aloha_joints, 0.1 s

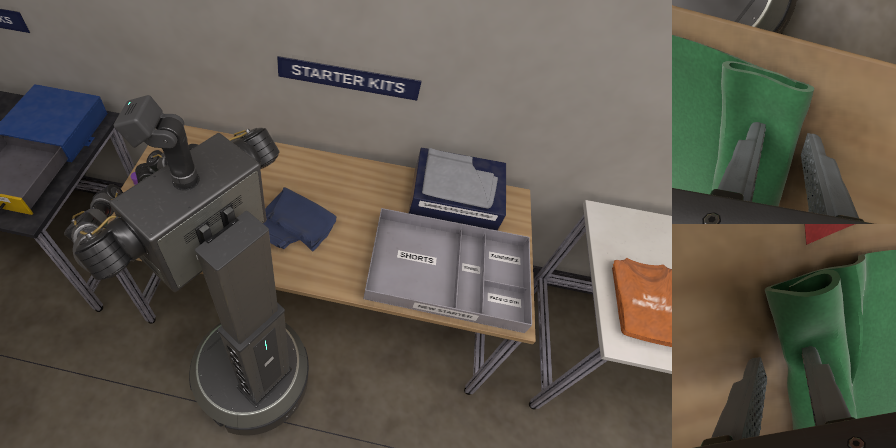R joints 47 -6 -29 20 -47 -69 -54, 550 -113 23, -15 -9 -98, -84 -51 17, 30. L joints 50 -1 -78 45 -71 -26 68, 463 31 23, -15 -9 -98, 84 51 -17, 30. Torso joints 938. Base. Camera -761 376 1681, 36 -46 -81, -74 -67 5
[0.877, -0.014, -1.366, 0.788, -1.235, -0.446, 1.179, 0.28, 0.821, -0.105, -0.506, 0.349, -0.824, -1.197, -0.945, 0.27, 0.938, 0.000, 0.000, 0.000]

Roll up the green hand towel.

[0.877, -0.014, -1.366, 0.789, -1.236, -0.448, 1.180, 0.28, 0.816, -0.101, -0.508, 0.358, -0.833, -1.198, -0.936, 0.27, 0.938, 0.000, 0.000, 0.000]
